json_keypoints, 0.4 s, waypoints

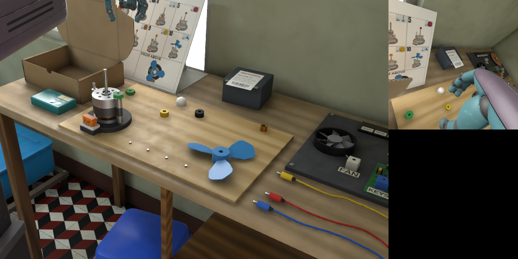R 610 -13 254, 1 -1 -100, 30 -96 1, 49, tips 15 15 124, 24 79 125, 7 79 125, -10 41 66, -22 39 59. Base. Camera -455 -411 583, 84 16 -51, 20 -98 3
{"arm": {"points": [608.7, -11.8, 374.1, 599.8, 20.0, 253.7, 620.3, -45.8, 254.5], "thumb": [14.9, 14.8, 124.3], "index": [23.6, 78.7, 125.4], "middle": [6.6, 78.9, 125.4], "ring": [-10.0, 40.5, 65.9], "little": [-21.5, 39.4, 59.4]}, "base": [0.0, 0.0, 0.000]}

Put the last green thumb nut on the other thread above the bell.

{"arm": {"points": [637.5, -5.3, 223.7, 627.4, 25.9, 103.2, 648.8, -39.9, 104.2], "thumb": [14.4, 15.1, 124.5], "index": [23.8, 78.8, 125.6], "middle": [6.9, 79.5, 125.7], "ring": [-10.0, 40.5, 65.6], "little": [-21.0, 39.5, 58.8]}, "base": [0.1, 0.1, 0.000]}
